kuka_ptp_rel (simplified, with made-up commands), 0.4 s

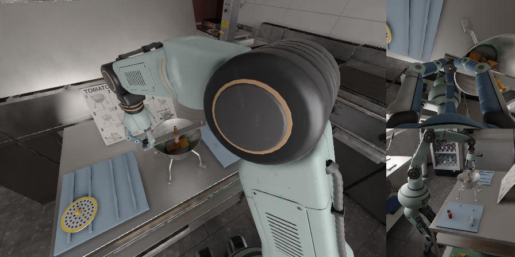R joints -30 18 84 -4 70 121, 438 254 211, -1 0 -100, 2 -100 0, 20, tips 0 -17 146, 14 7 145, -19 8 146. Torso joints 243. Base. Camera 53 188 632, 67 -21 -71, -29 -96 0

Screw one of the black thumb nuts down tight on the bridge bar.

PTP_REL {A1 -0.24, A2 0.10, A3 -0.08, A4 -0.50, A5 0.02, A6 42.19}
GRIP(5.5)
SET_thumb({thumb_x 1.0, thumb_y 0.2, thumb_z -0.3})
SET_index({index_x 1.6, index_y 0.6, index_z 0.8})
